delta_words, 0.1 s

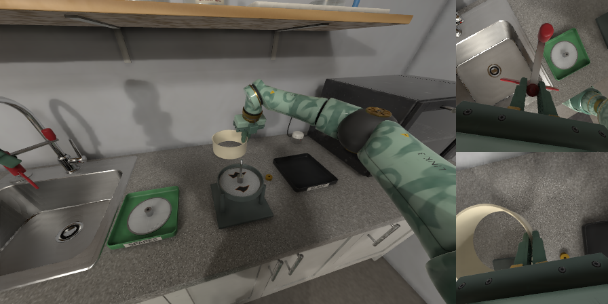R 72 330 557, -9 95 29, 96 0 29, 4. L -469 201 254, 16 94 29, 88 0 -47, 19. Base. Head -15 35. Camera 482, 0 58 81, 100 0 0

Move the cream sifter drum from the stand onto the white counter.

R left 5 down 47 away 24 cw 1 close 4 L right 0 tipaway 0 close 19 B500500500
